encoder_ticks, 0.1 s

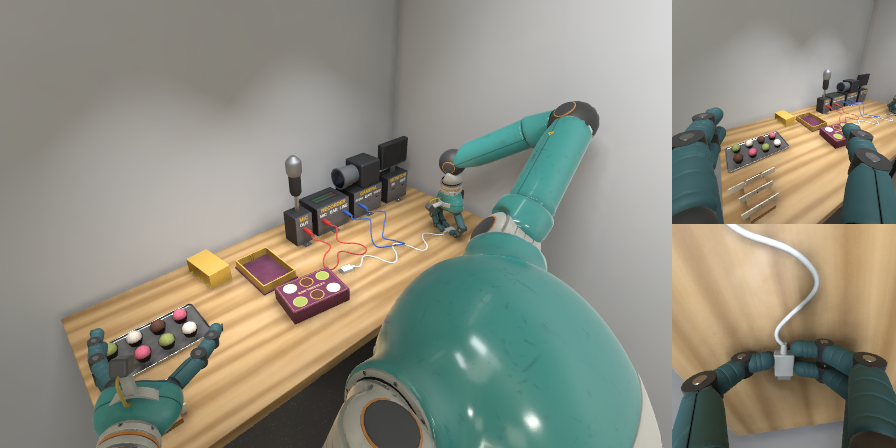R joints 65 130 -70 117 107 -58 29, 310 -552 0, -3 -9 -100, 93 -38 1, 16, tips 0 -18 130, 12 14 130, -12 17 130. L joints -53 64 80 144 -4 21 -172, 358 301 257, 77 -63 -7, -64 -77 -8, 126, tips 0 75 145, 12 -74 147, -12 -74 147. Torso joints 386. Base. Camera -73 439 669, 54 -65 -53, -78 -63 -2
2792,3532,1256,3377,3265,1383,2376,16,0,-18,130,12,14,130,-12,17,130,1445,2777,2956,3684,1999,2282,90,126,0,75,145,12,-74,147,-12,-74,147,386,0,0,2048

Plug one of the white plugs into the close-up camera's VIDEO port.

2792,3532,1256,3377,3265,1383,2376,17,0,-19,129,12,14,131,-12,15,131,1445,2777,2957,3684,1999,2282,90,126,0,75,145,12,-74,147,-12,-74,147,386,0,0,2048
